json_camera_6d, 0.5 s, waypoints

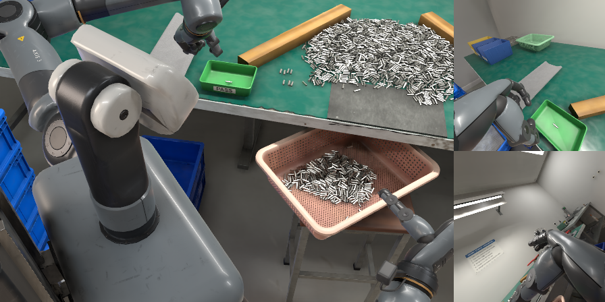R 312 57 704, -8 -76 64, 94 -27 -20, 96, tips 17 -13 122, 29 106 124, 6 107 125, -18 107 121. L -48 -248 1089, 36 44 82, 75 39 -54, 14, tips 17 -24 108, 26 -66 109, 6 -44 75, -13 -40 66. Camera 1521, 0 -68 -73
{"right": {"position": [0.312, 0.057, 0.704], "rotation": [-0.326, -0.587, -0.741, 0.942, -0.266, -0.204], "gripper": 0.096, "thumb": [0.017, -0.013, 0.122], "index": [0.029, 0.106, 0.124], "middle": [0.006, 0.107, 0.125], "ring": [-0.018, 0.107, 0.121]}, "left": {"position": [-0.048, -0.248, 1.089], "rotation": [0.559, -0.809, 0.182, 0.746, 0.395, -0.536], "gripper": 0.014, "thumb": [0.017, -0.024, 0.108], "index": [0.026, -0.066, 0.109], "middle": [0.006, -0.044, 0.075], "ring": [-0.013, -0.040, 0.066]}}

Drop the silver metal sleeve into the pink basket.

{"right": {"position": [0.312, 0.057, 0.705], "rotation": [-0.326, -0.587, -0.741, 0.942, -0.267, -0.203], "gripper": 0.096, "thumb": [0.017, -0.013, 0.122], "index": [0.029, 0.106, 0.124], "middle": [0.006, 0.107, 0.125], "ring": [-0.018, 0.107, 0.121]}, "left": {"position": [-0.021, -0.225, 1.144], "rotation": [0.746, -0.591, 0.306, 0.646, 0.533, -0.546], "gripper": 0.007, "thumb": [0.018, -0.029, 0.107], "index": [0.025, -0.060, 0.107], "middle": [0.006, -0.044, 0.073], "ring": [-0.013, -0.040, 0.065]}}
